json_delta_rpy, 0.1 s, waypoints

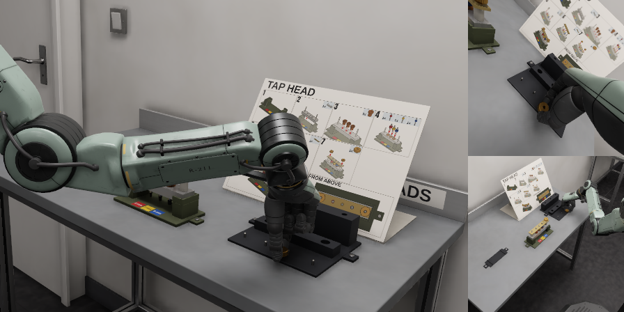R 615 -335 25, 0 0 -100, 93 36 0, 10, tips 19 34 149, 21 74 150, 8 52 83, -13 48 74. Camera -70 -858 453, 69 66 -29, 71 -71 6

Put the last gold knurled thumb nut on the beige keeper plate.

{"arm": {"position": {"x": 0.0, "y": 7.1, "z": 9.9}, "rotation": {"roll": -0.1, "pitch": 0.3, "yaw": -0.6}, "grip": 0.00, "thumb": {"thumb_x": 2.0, "thumb_y": 19.8, "thumb_z": -5.7}, "index": {"index_x": 3.2, "index_y": -19.2, "index_z": -6.7}, "middle": {"middle_x": 0.0, "middle_y": 0.0, "middle_z": -4.0}, "ring": {"ring_x": 0.0, "ring_y": 1.0, "ring_z": -3.0}}}
